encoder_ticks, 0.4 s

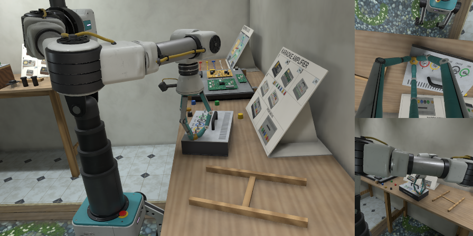R joints 81 55 -85 110 -98 88 166, 458 -194 71, 0 0 -100, 37 93 0, 18, tips 0 -15 198, 13 7 199, -14 8 199. Torso joints 337. Base. Camera 549 -999 471, -16 91 -38, 99 13 -9
2971,2674,1085,3297,933,3054,3939,18,0,-15,198,13,7,199,-14,8,199,337,0,0,2048

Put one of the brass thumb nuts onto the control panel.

2996,2676,1062,3297,947,3047,3661,22,0,-18,198,14,8,199,-16,10,199,337,0,0,2048
